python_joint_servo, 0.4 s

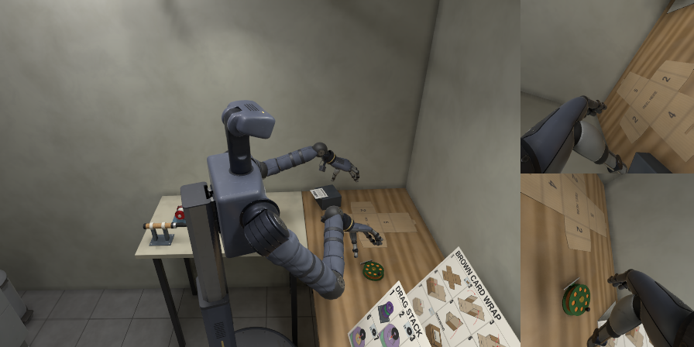R joints 35 6 -63 93 -12 -92 28, 532 -16 132, 18 -50 -85, 94 34 0, 96, tips 15 -12 123, 21 106 124, 4 106 125, -13 107 122, -28 104 102. L joints 28 44 -14 89 49 -61 -24, 625 386 211, 22 19 -96, -87 48 -11, 96, tips 15 12 123, 21 -106 124, 4 -106 125, -13 -107 122, -28 -104 102. Torso joints 837. Base. Camera -97 -982 1192, 18 83 -52, 97 -25 -6
right.servo_j([0.616, 0.107, -1.102, 1.617, -0.207, -1.608, 0.497])
right.gripper.move(0.096)
right.move_thumb(0.015, -0.012, 0.123)
right.move_index(0.021, 0.106, 0.124)
right.move_middle(0.004, 0.106, 0.125)
right.move_ring(-0.013, 0.107, 0.122)
right.move_little(-0.028, 0.104, 0.102)
left.servo_j([0.484, 0.765, -0.246, 1.557, 0.855, -1.073, -0.415])
left.gripper.move(0.096)
left.move_thumb(0.015, 0.012, 0.123)
left.move_index(0.021, -0.106, 0.124)
left.move_middle(0.004, -0.106, 0.125)
left.move_ring(-0.013, -0.107, 0.122)
left.move_little(-0.028, -0.104, 0.102)
torso.move(0.837)
base.move(0.000, 0.000, 0.000)

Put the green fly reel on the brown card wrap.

left.servo_j([0.500, 0.641, -0.328, 1.467, 0.853, -0.988, -0.795])
base.move(0.000, 0.000, -0.001)
